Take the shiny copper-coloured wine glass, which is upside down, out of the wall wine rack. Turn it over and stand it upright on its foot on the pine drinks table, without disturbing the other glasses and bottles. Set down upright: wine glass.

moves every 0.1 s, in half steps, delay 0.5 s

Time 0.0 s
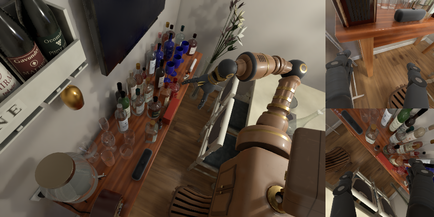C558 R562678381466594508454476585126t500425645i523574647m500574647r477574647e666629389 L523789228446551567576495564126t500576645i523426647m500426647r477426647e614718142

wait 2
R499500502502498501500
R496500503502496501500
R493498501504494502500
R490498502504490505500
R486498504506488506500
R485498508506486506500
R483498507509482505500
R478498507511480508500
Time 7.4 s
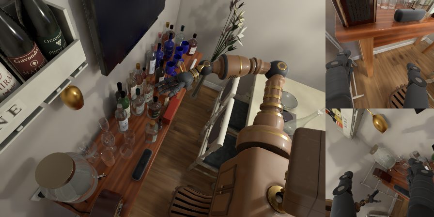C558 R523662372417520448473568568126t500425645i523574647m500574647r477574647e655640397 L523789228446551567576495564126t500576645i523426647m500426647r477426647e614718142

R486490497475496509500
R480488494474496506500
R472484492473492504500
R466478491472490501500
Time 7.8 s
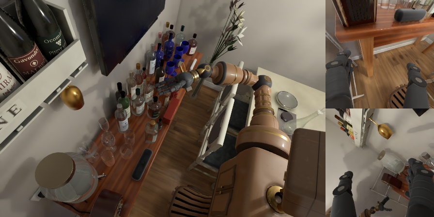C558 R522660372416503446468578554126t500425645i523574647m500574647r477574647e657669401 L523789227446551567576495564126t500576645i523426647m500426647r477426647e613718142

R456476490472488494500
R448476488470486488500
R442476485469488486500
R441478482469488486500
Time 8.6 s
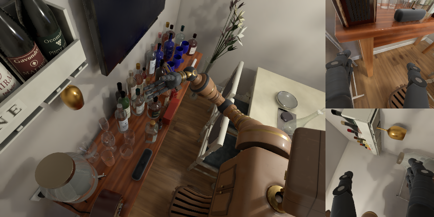C558 R508652369423477440464593511126t500425645i523574647m500574647r477574647e624715390 L523789228446551567576495564126t500576645i523426647m500426647r477426647e614718142

R449494477465498493500
R450496478465498493500
R454496480465498493500
R456500481464500495500
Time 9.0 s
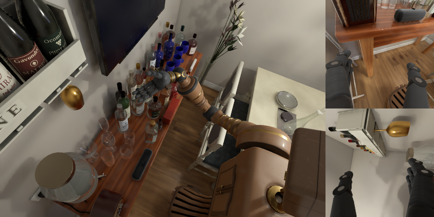C558 R495647365425471440474595485126t500425645i523574647m500574647r477574647e601721380 L523789228446551567576495564126t500576645i523426647m500426647r477426647e614718142

R458502480463502496500
R460504481463502496500
R464506483465502497500
R465508486465502497500
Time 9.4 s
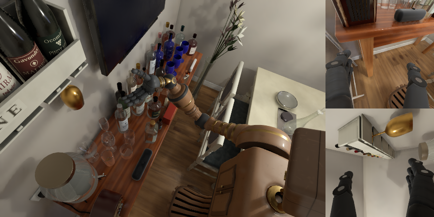C558 R483646360425460447481589459126t500425645i523574647m500574647r477574647e588725368 L523789228446551567576495564126t500576645i523426647m500426647r477426647e614718142

R466512487463502496500
R466514487463502496500
R468516488465502497500
R470518488465500497500
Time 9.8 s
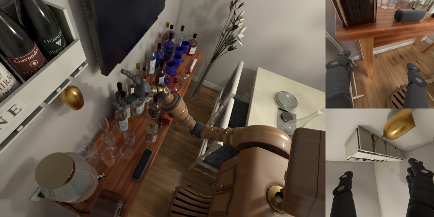C558 R474646356424449461483575436126t500425645i523574647m500574647r477574647e580730354 L523789228446551567576495564126t500576645i523426647m500426647r477426647e614718142

R470524488463496496500
R470530488463494496500
R470534488465492497500
R469538490467488498500
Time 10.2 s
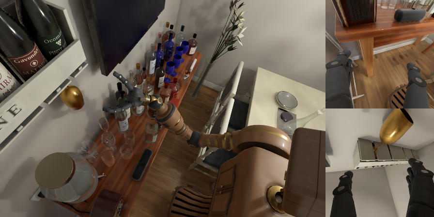C558 R466649353422442477484554418126t500425645i523574647m500574647r477574647e576733341 L523789228446551567576495564126t500576645i523426647m500426647r477426647e614718142

R470538493470486497500
R473536495472486497500
R479530498478486499500
R484524500484488500500
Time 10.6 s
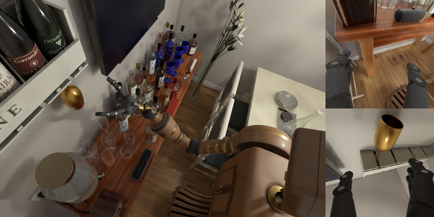C558 R459655351421439491488530405126t500425645i523574647m500574647r477574647e573734329 L523789228446551567576495564126t500576645i523426647m500426647r477426647e614718142

R490514502489494499500
R497506501
hold
hold
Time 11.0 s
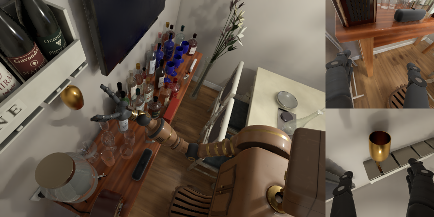C558 R452663350421439497499507400126t500425645i523574647m500574647r477574647e572734323 L523789228446551567576495564126t500576645i523426647m500426647r477426647e614718142

hold
hold
R474486498501498503500t500506500i500494500m500494500r500494500
R446472494499496506500t500512500i500488500m500488500r500488500
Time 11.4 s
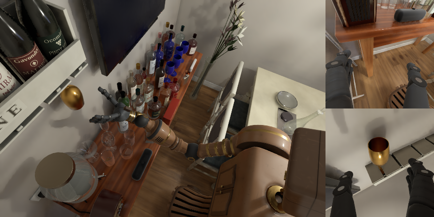C558 R451666350421439497503501400126t500425645i523574647m500574647r477574647e571733323 L523789228446551567576495564126t500576645i523426647m500426647r477426647e614718142

R433466494499496506500t500511500i500489500m500489500r500489500
R429466494499498506500t500509499i500490499m500490499r500490499
R438468494499498506500t500507499i500489499m500489499r500489499
R450474496500498504500t500506500i500489500m500489500r500489500
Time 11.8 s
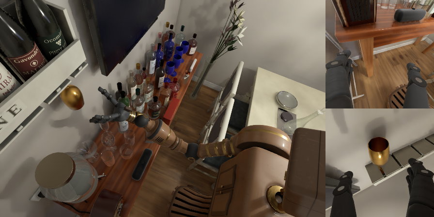C558 R450666350421439497503501400126t500425645i523574647m500574647r477574647e571733323 L523789228446551567576495564126t500576645i523426647m500426647r477426647e614718142

R462480498t500506500i500488500m500488500r500488500
R476484498500498500500t500507500i500487500m500487500r500487500
R489492499t500508500i500488500m500488500r500488500
R497498501500500500500t500509500i500488500m500488500r500488500
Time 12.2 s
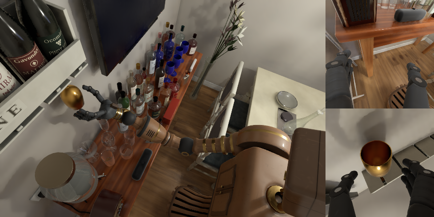C558 R435658348425434496505500400104t500437645i523559647m500559647r477559647e560721326 L523789228446551567576495564126t500576645i523426647m500426647r477426647e614718142

Rt500510499i500495500m500495500r500495500
R500500500t500510500i500495500m500495500r500499500
Rt500501500i500499500m500499500r500498500
Rt500505500i500497499m500496499r500493499
